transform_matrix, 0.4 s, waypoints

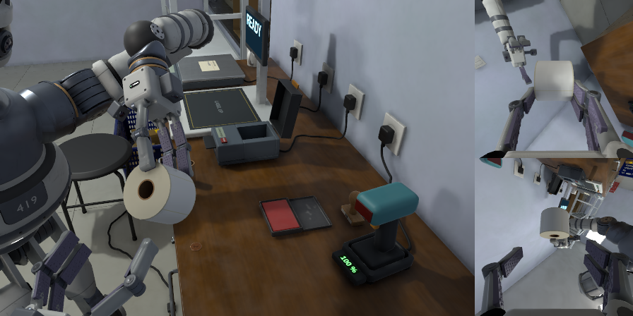R 450 -72 276, -27 94 20, -93 -20 -31, 104. L 411 67 297, 62 -57 -54, 6 72 -69, 62. Camera 742 -250 601, -45 70 -55, 84 54 -1
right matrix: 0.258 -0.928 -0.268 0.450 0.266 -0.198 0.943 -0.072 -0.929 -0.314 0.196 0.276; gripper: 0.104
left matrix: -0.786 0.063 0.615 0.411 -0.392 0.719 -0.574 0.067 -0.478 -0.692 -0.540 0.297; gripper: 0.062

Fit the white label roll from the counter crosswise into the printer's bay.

right matrix: 0.258 -0.928 -0.270 0.451 0.267 -0.200 0.943 -0.074 -0.929 -0.315 0.196 0.276
left matrix: -0.775 -0.107 0.623 0.375 -0.436 0.804 -0.404 0.227 -0.458 -0.584 -0.670 0.259; gripper: 0.052
